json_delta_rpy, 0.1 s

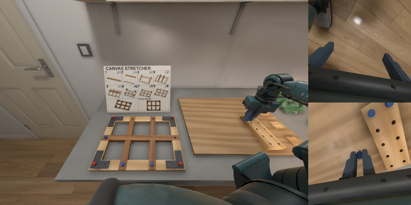R 299 -615 929, 0 -1 -100, -57 -82 1, 13. L 21 369 402, 1 -1 -100, -1 100 -1, 110. Base. Head -20 39. Camera 110 -29 1341, 73 -27 -63, -34 -94 0

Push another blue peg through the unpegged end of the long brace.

{"right": {"position": {"x": 3.9, "y": 22.4, "z": 0.0}, "grip": 0.00}}
